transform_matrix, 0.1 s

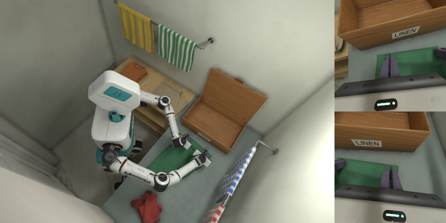R 683 -92 852, 42 45 -79, 72 -69 -1, 7. L 555 30 852, 42 44 -79, 72 -69 0, 4. Base. Camera 319 -586 2303, 4 51 -86, 100 0 5
right matrix: 0.547 0.724 0.420 0.683 0.569 -0.690 0.448 -0.092 0.614 -0.006 -0.790 0.852; gripper: 0.007
left matrix: 0.548 0.721 0.423 0.555 0.569 -0.693 0.443 0.030 0.613 -0.002 -0.790 0.852; gripper: 0.004
base: 0.000 0.000 0.000

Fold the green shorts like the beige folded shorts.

right matrix: 0.557 0.724 0.407 0.677 0.586 -0.690 0.426 -0.105 0.589 0.002 -0.808 0.868; gripper: 0.008
left matrix: 0.559 0.727 0.399 0.545 0.581 -0.686 0.438 0.023 0.592 -0.013 -0.806 0.866; gripper: 0.000
